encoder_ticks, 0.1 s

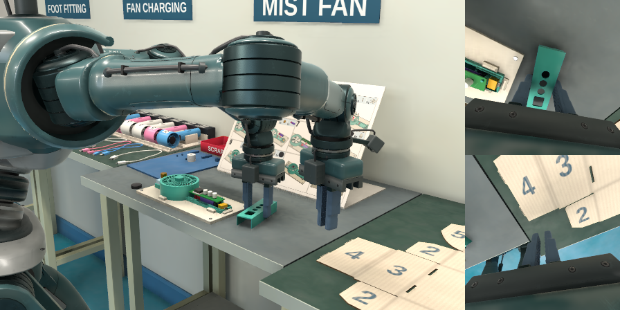R joints 106 64 -118 104 -86 76 -144, 439 -339 98, 0 0 -100, 3 -100 0, 10. L joints 88 -4 -110 69 -85 71 101, 462 -73 21, 0 0 -100, 49 -87 0, 37. Torso joints 370. Base. Camera -109 -980 452, 47 84 -27, 87 -49 0
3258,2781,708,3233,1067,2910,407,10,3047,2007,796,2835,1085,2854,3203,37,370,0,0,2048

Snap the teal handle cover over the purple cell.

3258,2781,708,3233,1067,2910,407,10,3064,2014,807,2851,1092,2867,3148,27,370,0,0,2048
